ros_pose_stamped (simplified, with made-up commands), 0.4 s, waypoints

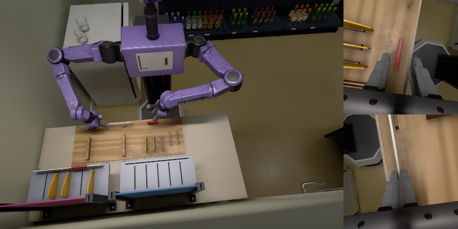R 355 -355 59, 0 42 -91, 100 0 0, 3. L 359 -32 135, 0 -42 -91, -100 -1 0, 37. Base. Camera 859 11 1205, -42 5 -90, 10 100 1
right_pose: {position: {x: 0.3552, y: -0.3547, z: 0.0593}, orientation: {x: -0.689, y: -0.692, z: -0.152, w: 0.153}}
right_gripper: {position: 0.0032}
left_pose: {position: {x: 0.3587, y: -0.0319, z: 0.1354}, orientation: {x: 0.692, y: -0.689, z: 0.153, w: 0.151}}
left_gripper: {position: 0.0370}
base: {forward: 0.0000, left: 0.0000, turn_left: 0.000}

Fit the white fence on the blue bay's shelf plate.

right_pose: {position: {x: 0.3709, y: -0.3314, z: 0.1150}, orientation: {x: -0.689, y: -0.691, z: -0.152, w: 0.153}}
right_gripper: {position: 0.0001}
left_pose: {position: {x: 0.3584, y: -0.0318, z: 0.1356}, orientation: {x: 0.692, y: -0.689, z: 0.153, w: 0.151}}
